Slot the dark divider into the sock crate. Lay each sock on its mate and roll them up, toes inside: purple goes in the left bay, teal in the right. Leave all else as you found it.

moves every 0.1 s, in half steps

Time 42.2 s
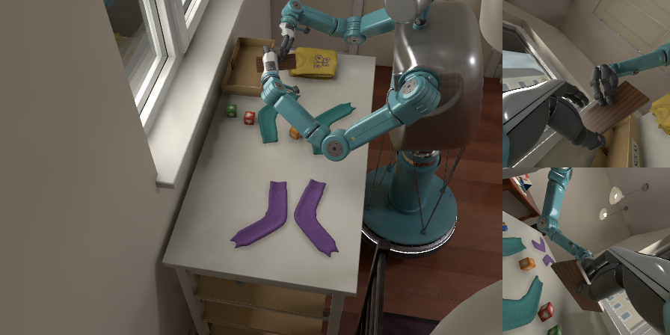C550 R509808640459567438510436424005t515537624i521556626m504558625e587818690 L499806630491564576507577436072t515497624i521410625m504410625e552819535

R479508530518510502500 L508476477496488496500
R470510543526514502500 L508490499491478495500
R465512551530516503500 L510502517489472493500
R463514554532518503500 L510508525489468493500
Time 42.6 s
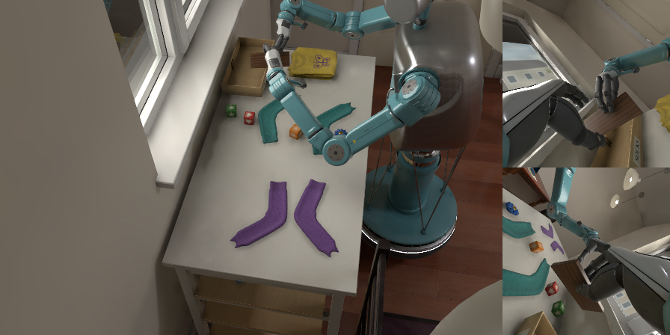C550 R503811649453576455503450413005t515537624i521556626m504558625e586814694 L500803628483569570519572434072t515497624i521410625m504410625e553819530

R463516554532518503500 L511510529489468493500
R463516554532518503500 L509508531489466493500
R463516554532518503500 L507508532489466493500e515516549
R463516552532518501500 L507510530487466493500e511510549
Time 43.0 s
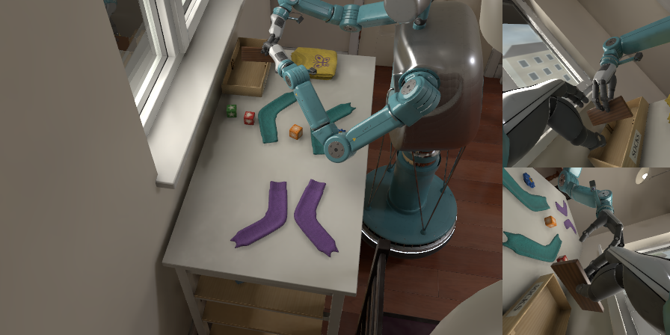C550 R495815662447583480492472404005t515537624i521556626m504558625e584808698 L502806635471576559539565435072t515497624i521410625m504410625e555822537

R462516550530516501500 L507510530487466493500e506502548
R463518552530516503500 L507510530489464493500e503496550
R464524549524514504500 L507508530489464493500e499490552
R470534543516510503500 L507510532487466491500e495484555
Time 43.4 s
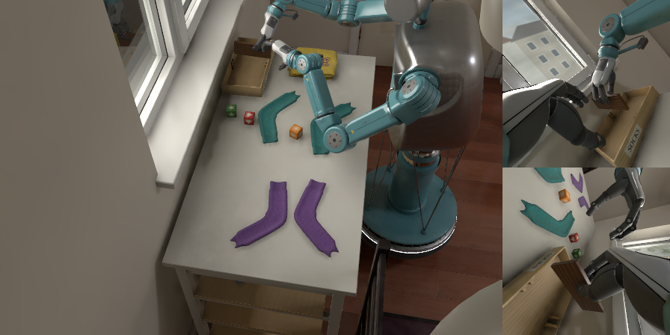C550 R486819673445583504481492402005t515537624i521556626m504558625e581803698 L503808640463582544558557442072t515497624i521410625m504410625e556822547

R475540534 L507510532487466491500e491476555
R480540528 L507510530487466493500e491472553
R486530519502500500500 L506506524489472495500e492472545
R493516511t501517494i499486495 L504504518494480497500e493476531
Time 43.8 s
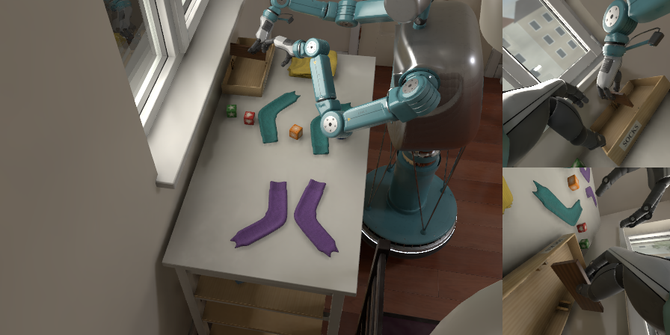C550 R482827679445583508479495402005t515537624i521556626m504558625e579802696 L504810645459587529573550452072t515497624i521410625m504410625e554816558

R496504504 L503504510496488498500e493484517
L502502504e497494508
R500500500
hold
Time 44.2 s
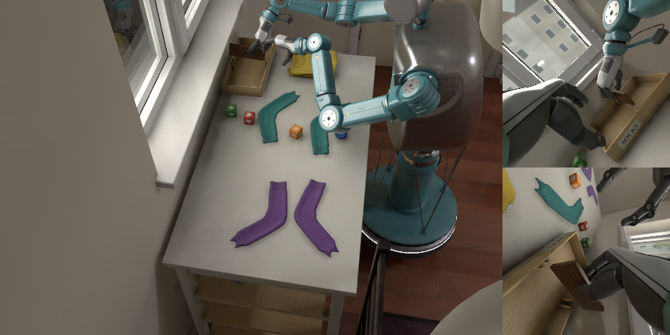C550 R482828680445583508479496402005t515537624i521556626m504558625e579802696 L504811647458588523577548457072t515497624i521410625m504410625e553814561

hold
R502506500496504498500
R504514500494506497500
hold
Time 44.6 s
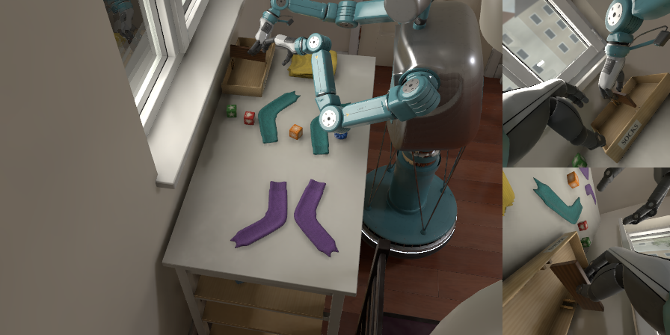C550 R482830680446584508477494403005t515537624i521556626m504558625e579803696 L504811647459588523576548457072t515497624i521410625m504410625e553814561

hold
hold
R502500500500502500500
R502502498
R500508500
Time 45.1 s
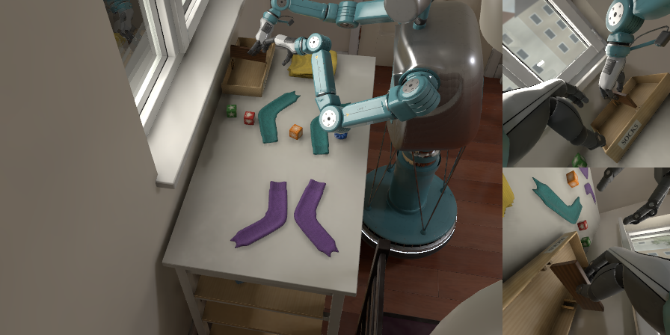C550 R482830680446584508476494403005t515537624i521556626m504558625e580803696 L504811647459588523576548456072t515497624i521410625m504410625e553814561

R500514500498500498500
R504518500
R506516497500500500500
R508510497
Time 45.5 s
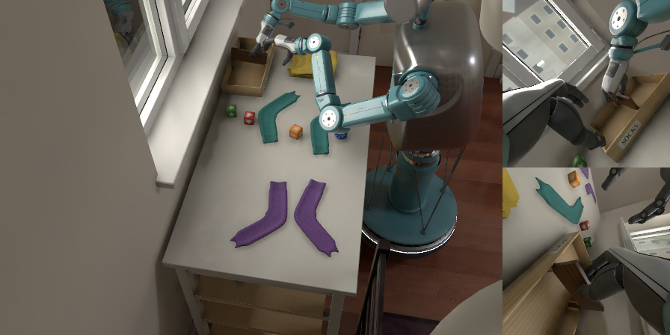C550 R483833680447585507476493403005t515537624i521556626m504558625e580805696 L504811647459588523576548456072t515497624i521410625m504410625e553814561

R508506497
R506504499
hold
hold
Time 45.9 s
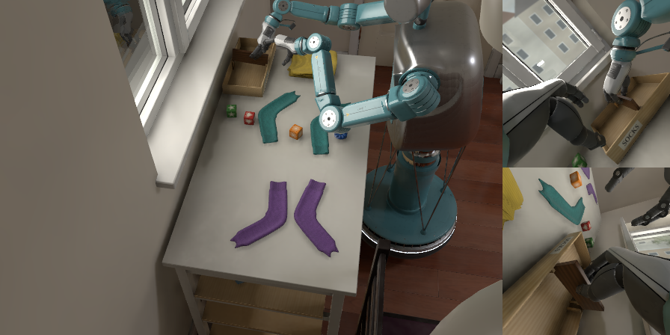C550 R484834680447584508476493403005t515537624i521556626m504558625e582806697 L504811647459588523576548456072t515497624i521410625m504410625e553814561

hold
R500502500500500498500
R498506502500500496500
R496508500497502494500
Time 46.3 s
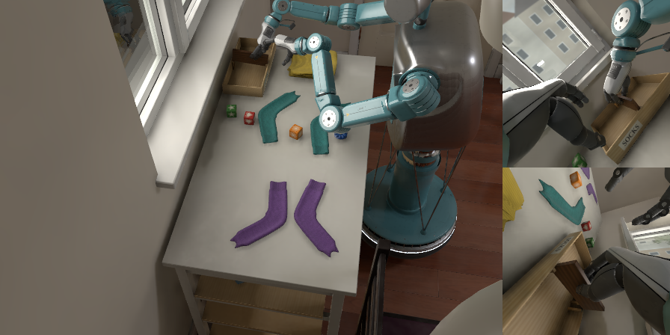C550 R484835680448585507475493403005t515537624i521556626m504558625e581805696 L504811647459588523576548456072t515497624i521410625m504410625e553814561

R498510500497502494500
R498510500497500494500
R498510500499500494500
R498510500500500496500
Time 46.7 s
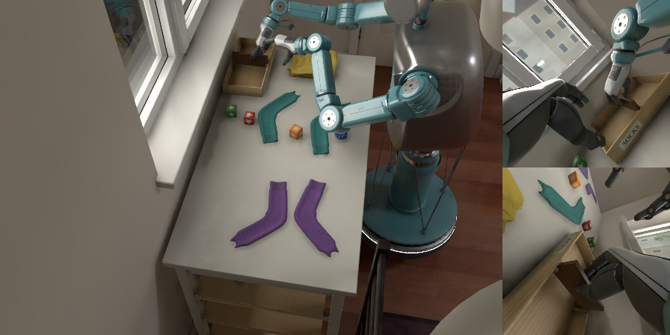C550 R484837680452588506474493404005t515537624i521556626m504558625e579804695 L504811647459588523576548456072t515497624i521410625m504410625e553814561

R500512500500500496500
R500512500
R500512500500500498500
R500512500500500498500
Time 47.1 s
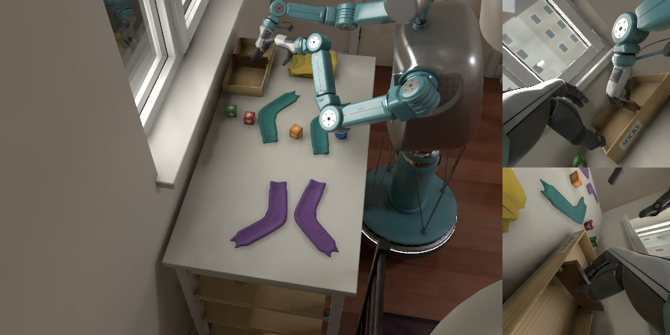C550 R483840680454589506474493404005t515537624i521556626m504558625e578804694 L504811647459588523576548456072t515497624i521410625m504410625e553814561

R500512500
R500510500500500498500t503518494i499486494m501494498
R500512500
R498512500500500498500
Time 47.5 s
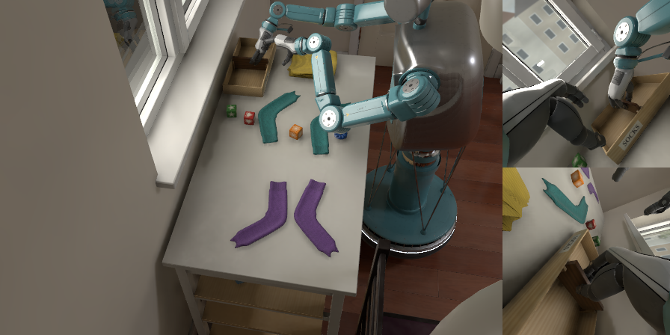C550 R483842680455589506474493404005t515536624i522555626m504557625e578804693 L504811647459588523576548456072t515497624i521410625m504410625e553814561

R500512500
R500512500500500498500
R500514502
R500500500500500500500
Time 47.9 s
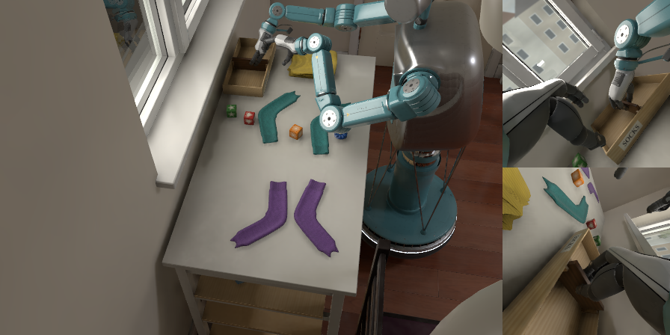C550 R483843680456589506474493404005t515536624i522555626m504557625e577804692 L505811647458588523576548457072t515497624i521410625m504410625e553814561

hold
hold
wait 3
R500502502t502513495i498491496m500497498
Rt501504499i499497499m500499500
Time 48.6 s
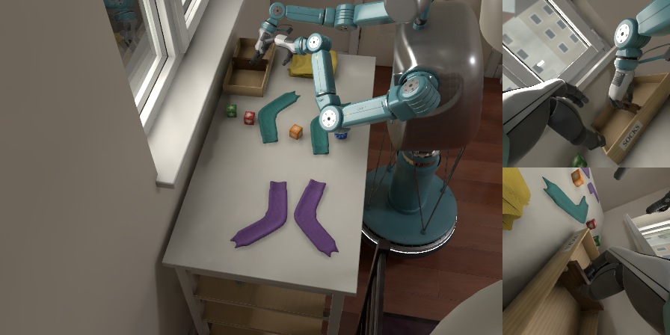C550 R483843680455589506474493404005t515536624i521555626m504558625e577804692 L504811647458588523576548457072t515497624i521410625m504410625e553814561

Rt500499500i500501500m500501500
R500500500t500498500i501501500m500501500
Rt500498500i501502500m500502500
Rt500498500i500502500m500503500
Rt500495500i500507500m500506500
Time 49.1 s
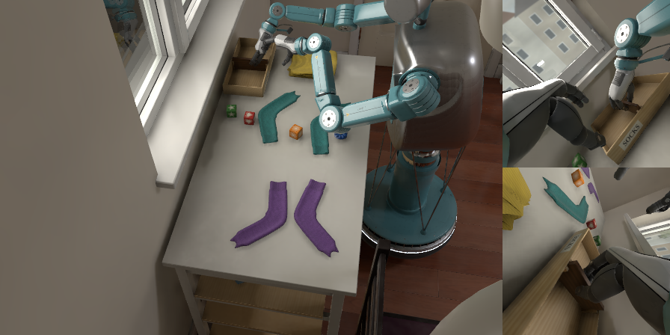C550 R483843680456589506474493404011t515533625i522558626m504560625e577804693 L504811647459588523576548456072t515497624i521410625m504410625e553814561

Rt500492500i499511500m500509500
Rm500507500
hold
Rm500501500
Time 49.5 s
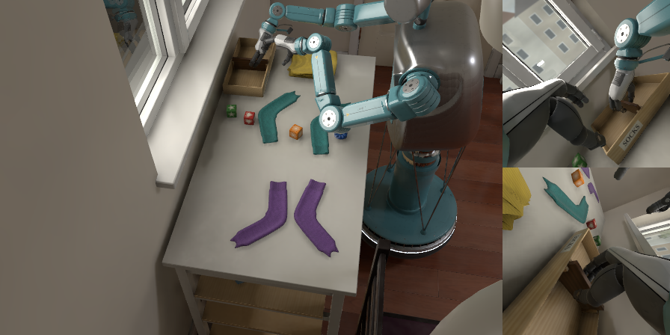C550 R483843680455589506474493404028t515526625i521568626m504569625e577804693 L504811647459588523576548456072t515497624i521410625m504410625e553814561

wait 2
R500498500
R500492500
R500472500
R502448500
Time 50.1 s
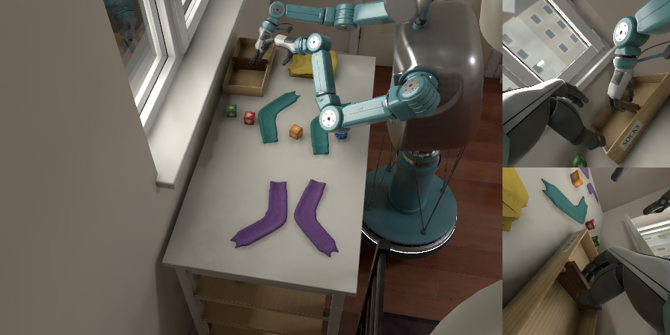C550 R483840680456589506474493404028t515525625i521569626m504569625e577803693 L504811647459588523576548456072t515497624i521410625m504410625e553814561

R508422499
R512410499
R512416499
R510436499
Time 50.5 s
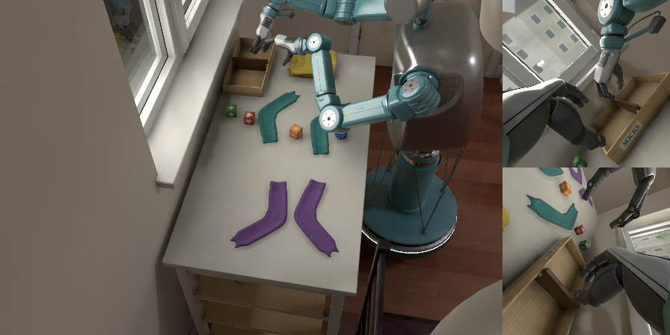C550 R485823680455589506474493404028t515525625i521569626m504569625e578799697 L504811647458588523576548456072t515497624i521410625m504410625e553814561

R506466499
hold
R500500500
hold
R500498500 L500498500
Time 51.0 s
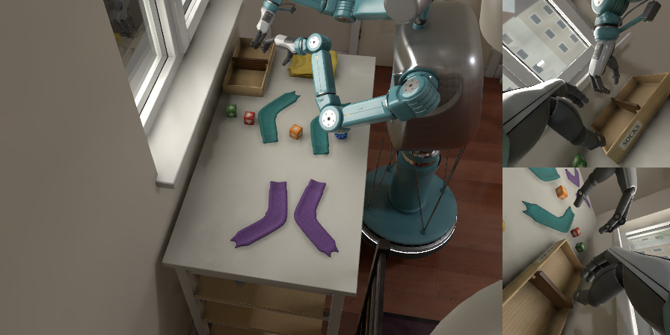C550 R486818680455589506474493404028t515525625i521569626m504569625e577797698 L504811647459588523576548456072t515497624i521410625m504410625e553814561

R500490500e500490498 L500490500e511498507
R502478500e501476492 L502476500e523492512
R502464500e503460488 L504464500500500502500e531478513
R502454498e503450484 L504454500e531468513
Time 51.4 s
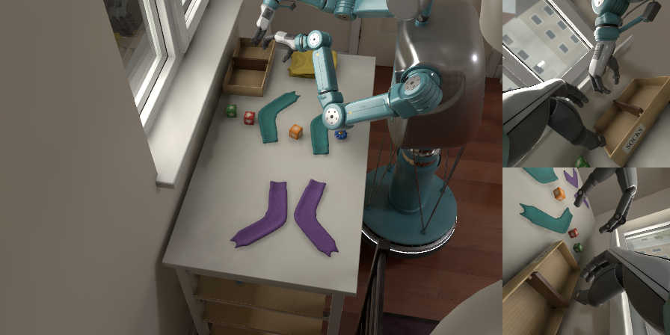C550 R486814680455589506474493404028t515525625i521569626m504569625e578793696 L505806647458588523576548457072t515497624i521410625m504410625e557812563

R500446498500500502500e501444484 L500446500e528460516
R500448500e501444486 L500450500e523458514
R500454500e501444486 L500456500e521458508
R500456500e501444484 L500456500e521458508
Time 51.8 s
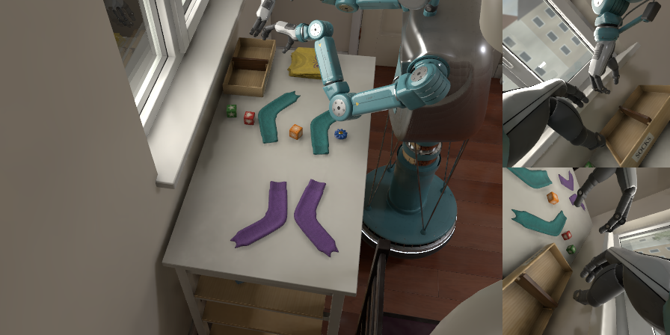C550 R486803680455589506474493404028t515525625i521569626m504569625e578781693 L505795647458588523576548456072t515497624i521410625m504410625e562803566

R500456500e501442486 L500456500e519456506
R500458500e501442486 L500458500e519456506
R500458500e501442484 L500458500e517456507
R500460500e501442484 L500460500e516456505
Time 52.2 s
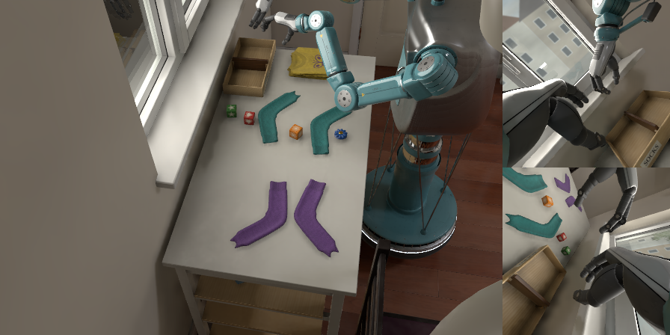C550 R486793680455589506474493404028t515525625i521569626m504569625e578768690 L505785647458588523576548457072t515497624i521410625m504410625e566794567

R500460500e501440484 L500460500e516456505
R500456500e499436484 L498456500e517454509
R500456500e499436484 L498456500e519454508
R498458500500500498500e498434482 L500460500e519456508
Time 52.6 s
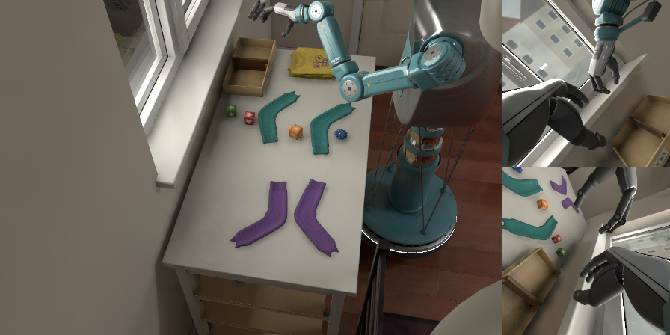C550 R486784680455589505474493404028t515525625i521569626m504569625e578755686 L505776647458588523576548457072t515497624i521410625m504410625e570784568

R498466500e496438482 L500464500e519460508
R498474500e499444484 L498474500500500498500e521464508
R500488500e499464488 L498486500e519478508
R500496500 L500496500e512494505
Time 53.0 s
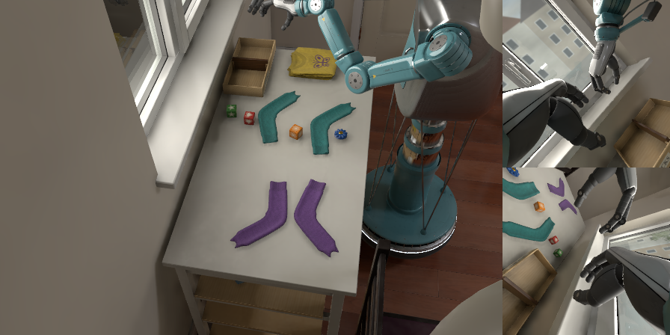C550 R486778680455589505474493404028t515525625i521569626m504569625e578743683 L504770647459588524576548456072t515497624i521410625m504410625e574776570

hold
hold
hold
hold
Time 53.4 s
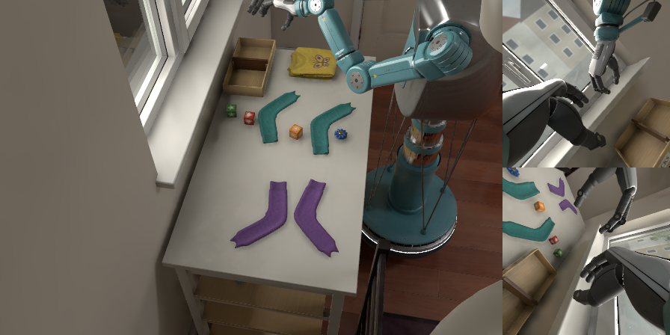C550 R486779680456589505474493404028t515525625i521569626m504569625e578743683 L504771647459588523577547457072t515497624i521410625m504410625e575777570

B500503500
B500510501
B501521502
B501532503
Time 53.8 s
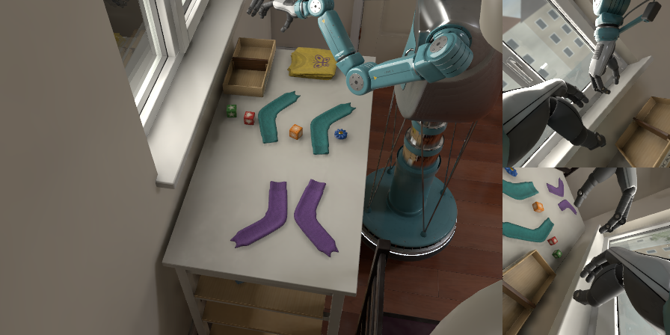C550 R485779676455589505475493404028t515525625i521569626m504569625e576743678 L503771643458588523577547457072t515497624i521410625m504410625e574777566

B501542504
B501550505
L500500498 B502556506
B502561506
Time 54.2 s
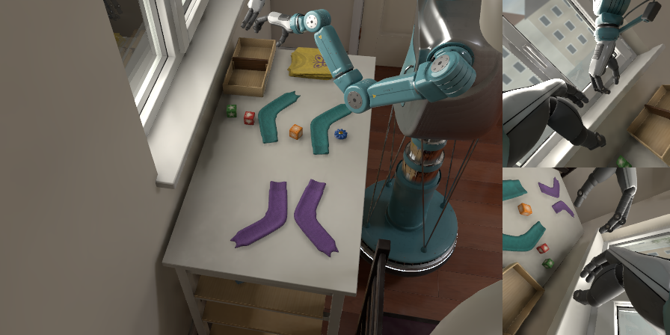C550 R480779656455589505476493403028t515525625i521569626m504569625e570743657 L499771623458588523577548458072t515497624i521410625m504410625e569777544

B502564506
B502565506
B502564507
B501562506
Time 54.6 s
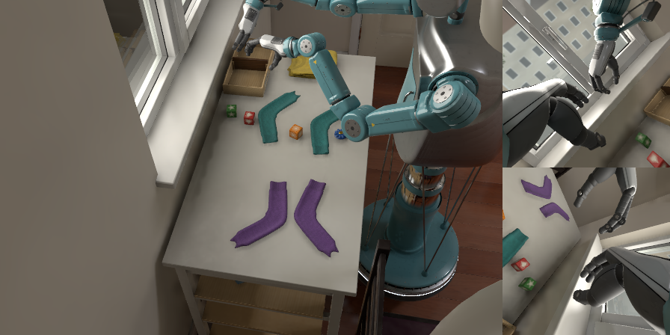C550 R471778620455589504478493403028t515525625i521569626m504569625e563743627 L491771588458588522578548459072t515497624i521410625m504410625e564777515

B501557505
B501550505
B501542505
B501533503
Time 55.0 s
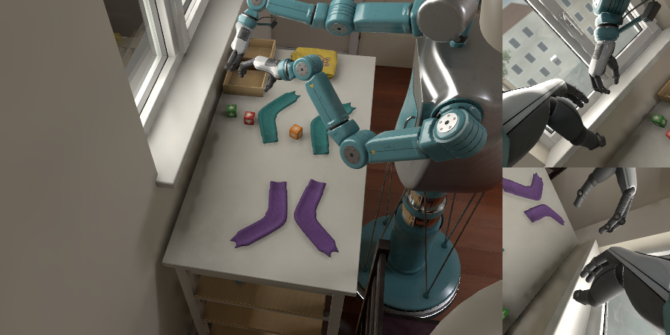C550 R466778595455589503479493402028t515525625i521569626m504569625e557743604 L486771563458588521579548461072t515497624i521410625m504410625e560777491

B501522502
B501511501
hold
hold
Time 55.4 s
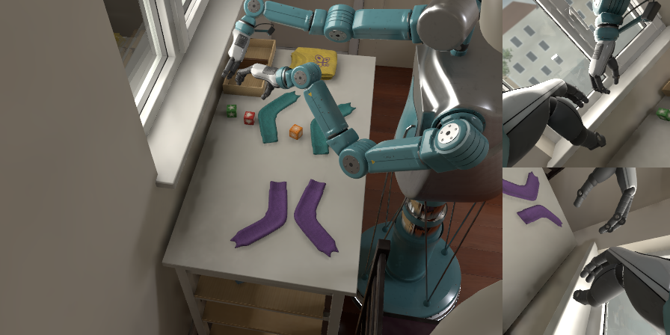C550 R464778589455589503480493402028t515525625i521569626m504569625e556743597 L484771557457588521579548461072t515497624i521410625m504410625e559777485

hold
R500500498
hold
hold
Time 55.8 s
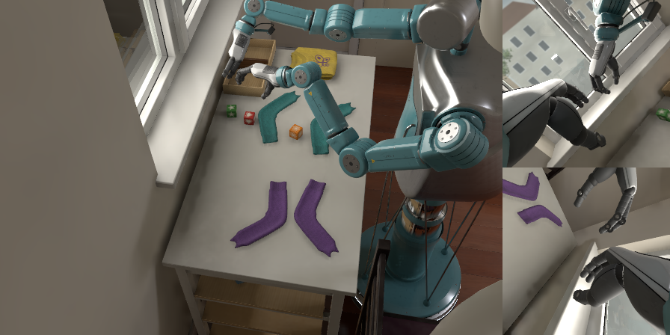C550 R464779589455589503480493402028t515525625i521569626m504569625e556743597 L484771557457588521579548461072t515497624i521410625m504410625e559777485

hold
R503508492498508498500t500501500i500499500m500499500 L497514484498500496500t500495500i500506500m500505500e490504479
R508518481496516496500 L493530465497502494500t500489500i500511500m500511500e480508456
R513530469495524494500 L487548443495502490500t500488500i500512500m500512500e471508426
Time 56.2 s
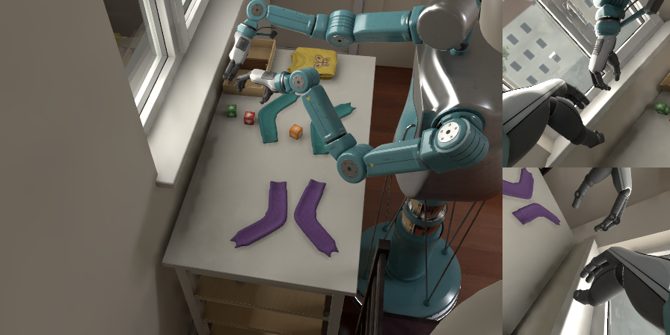C550 R466781586457590505472492404027t515526625i521568626m504568625e557749598 L484775552460589520580545460058t515490625i521418625m504417626e557777480

R518534460493530495500 L485560429493502487500t500489500i500512500m500512500e463504407
R522538454491534495500 L483568419493502485500t500490500i500512500m500512500e465498401
R520540456491536493500 L483570419493502485500t500491500i500505500m500507500e482502413
R518536456491536493500 L483568419493502485500t500492500i500505500m500506500
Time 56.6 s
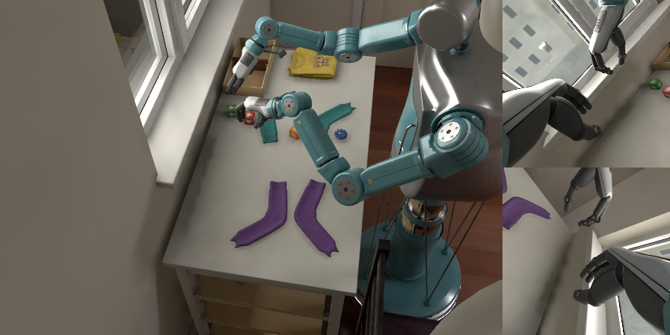C550 R470789577464593510448489415026t515526625i521568626m504568625e564765597 L480790535470594515584534456034t515478625i521429625m504429626e551778461

R520538456491536493500 L485570421490504483500t500497500i500503500m500504500
R520540456491536493500 L483568421491504485500t500500499i500501500m500501500
R518538456491536493500e524542482 L483568419493502485500t500494498i500505499m500503499
R518538456491536493500e521534488 L483570419493502485500t500498500i500501500m500501500e510512459
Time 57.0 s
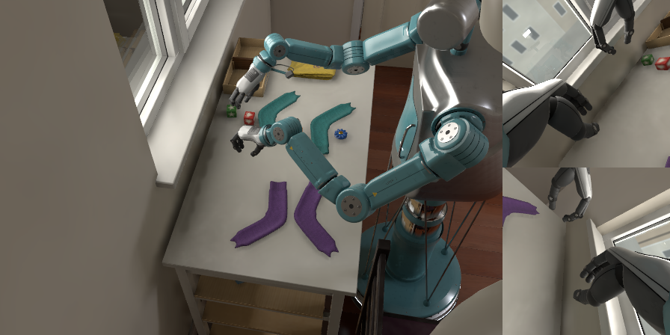C550 R474797569471595513430488430026t515526625i521568626m504568625e570775593 L478803520480597510586522453028t515475624i521432625m504432625e553780449

R518538456491536495500e519526490 L483570421491502485500t500496499i500503499m500502499
R520540456491534493500e517522486 L483570421491502485500t501491498i500506498m500504499
R520540456491534493500e513518485 L483568419493502485500t500501500i500499500m500499500
R518538456491536493500e509514487 L483570419493502485500t500503501i500497501
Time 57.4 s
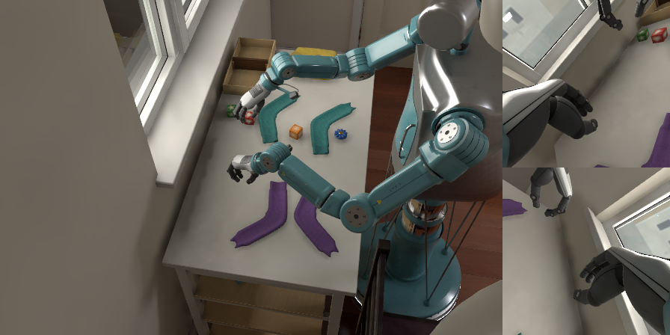C550 R479806559480597514412488454026t515526625i521568626m504568625e573780591 L474820500493600504587508451020t516470623i521436624m504434625e554781441

R518538458491536493500e505508489 L483570421491502487500
R518538458491536493500e501504488 L483570421491502487500
R518538458491536493500e502508476 L485570423493502487500
R520540456491536493500e505516461 L486574431493502489500
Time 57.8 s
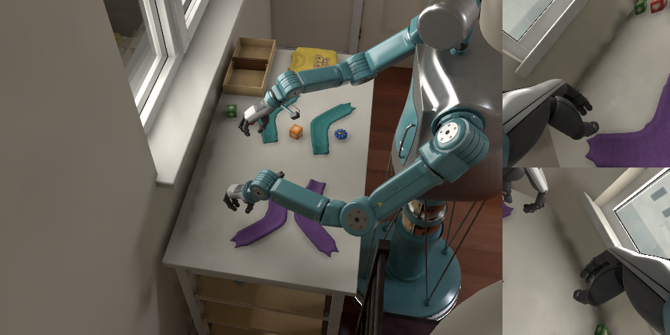C550 R483814550488599512402491480026t515526625i521568626m504568625e574782587 L472835484503600498586497449025t515473624i521433625m504432625e553779438

R520540456491536493500 L487574441495502490500
R520540458491536493500 L493568463
R518538458491536493500 L496558482498500498500
R520540458491534493500 L499546494
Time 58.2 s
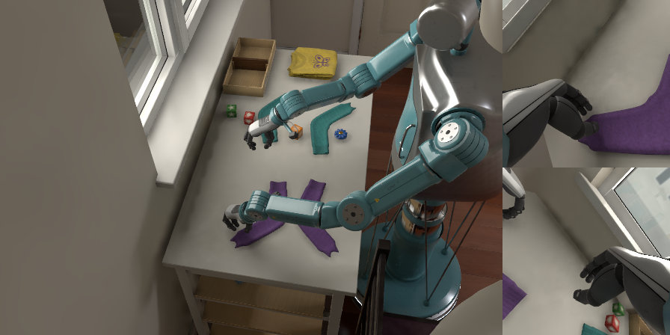C550 R488823540496600507400496507026t515526625i521568626m504568625e575786576 L470849476507600496585492449025t515473624i521433625m504432625e552778441

R520538458493534493500e497498462 L500532500
R520540458493536493500e487488473 L500518500
R518538458491536495500e484484473
R520542456491534495500e485484467 L500504500
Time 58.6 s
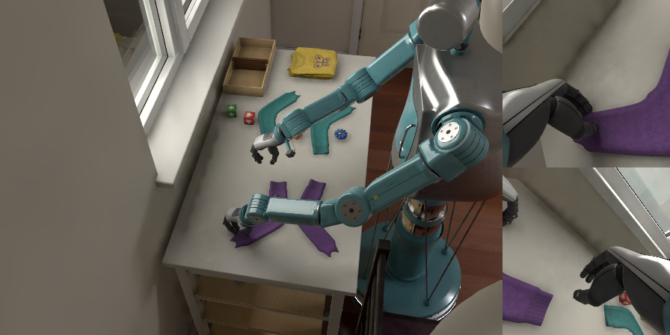C550 R493832531502600502405502532026t515526625i521568626m504568625e573784568 L470852476506600496585492449025t515473624i521434625m504432625e551778444

R520548456491532493500e485482463
R520558458493528493500e486482459
R519568462495524494500e490482455 Li500498501
R512564475496514498500e491484463
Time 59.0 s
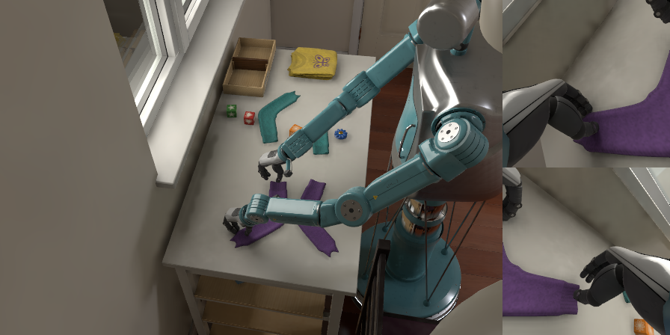C550 R497845522507600497414507550026t515526625i521568626m504568625e571780559 L470852477506600496585493449025t515473624i521435625m504433625e551778444

R505552488498506500500e494486474 Li500497501
R500538496e494488482
R500526500e497492486 Li500496501
R498512500e499496494
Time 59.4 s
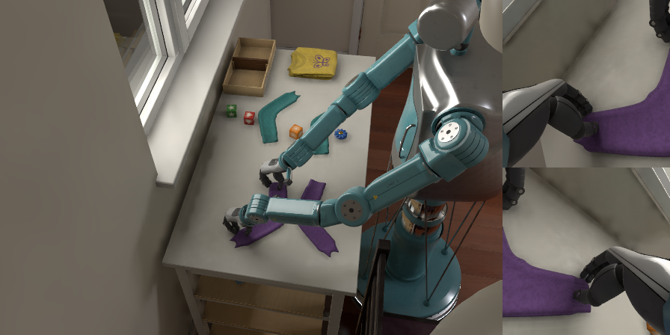C550 R497852522506600497414507551026t515526625i521567626m504567625e570778555 L470852476506600496585493449025t515473624i521434625m504432625e551778444

hold
Li500496501
Li500495501
Rt500504500i500496500m500498501 Lt500498500i500501500m500502500
R502504500t500506500i500494500m500496501 L502504498t500496500i500504500m500505500
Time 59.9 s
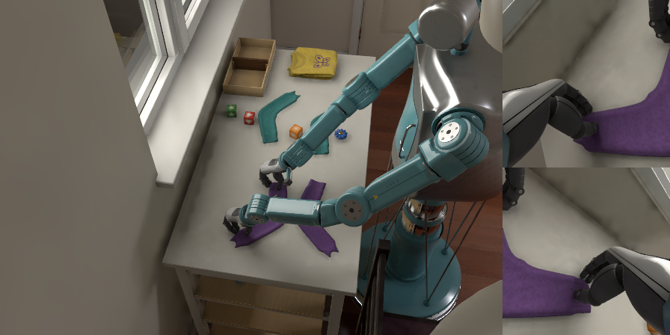C550 R497852522506600496414507551022t515528625i521566626m504565625e569777555 L470852477506600496585493449024t515472624i521434625m504433625e551778444

R504506498i500494500m500496501 Li500505500
R506506497t500505500i500493500m500495500e496498504 L506504495t500497500i500505500m500505500
R508504497t500505500i500494500m500495500e497496506 L508504495t500497500i500505500m500505500
R508504499t500505499i500493499m500495500e499498506 L508504495i500505500m500505500
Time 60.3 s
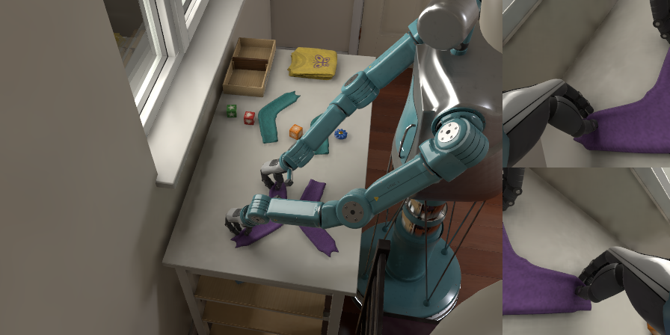C550 R498852521506600496414507551008t515534625i521558626m504558625e569777555 L471852476506600496585493449013t516468624i521440626m504440625e552778443

R508504497t500505499i500493499m500496500e499500506 L508504495t500497500i500505500m500505500
R506504497t500505500i500494500m500496501e497500506 L508504495t499497500i500505500m500505500
R506504497i500495500m500496501e498500504 L506504495t499497500i500505500m500505500
R508504497t500504500i500494499m500496501e498500504 L506504495t500497500i500506500m500505500
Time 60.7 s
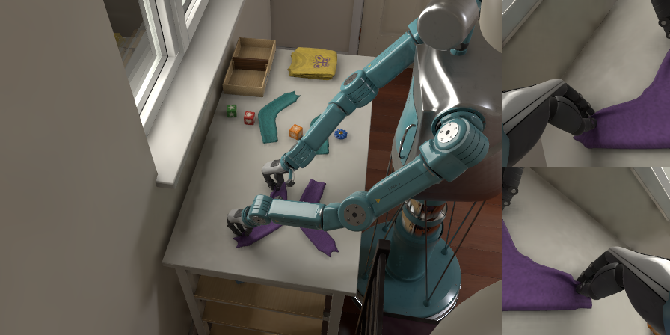C550 R499852521506600496414507551000t515537625i521552626m504553625e568777556 L472852476506600496585493449005t515465624i521445626m504445625e553779442

R508504495t500506500m500495500e498498504 L508504495t500496500i500506499m500505500
Rt500505500m500495500e496498502 L506504495i500507499m500505500
R504502500t500506498m500499499 L504500498t500496501m500506500
R510492497t501512496i498491497m500497498e495496514 L508490495t500495500
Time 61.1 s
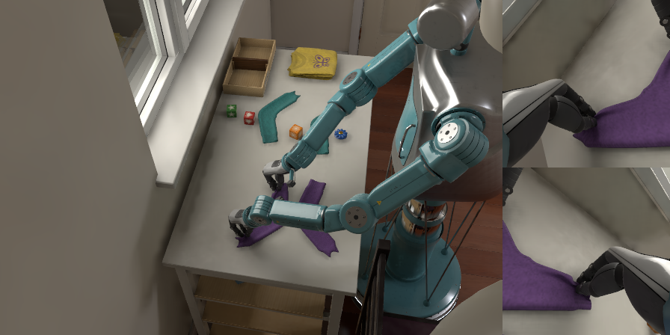C550 R500852520506600496414507551000t514537626i522551626m504550626e568776557 L473852475507600496585492449000t515464625i521450625m504451626e553780440

R517480492t502518494i498488495m500495497e490494525 L515478491t500497499i500503499m500502499
R527458484t502519494i498487495e489494533 L525458484t501490497i499507498m501504498
R534440481500498500500e490494539 L536440479500498502500t501485495i499510496m501505497
R534422479500496502500e482480542 L546422478502494502500t501482494i498511495m501506497
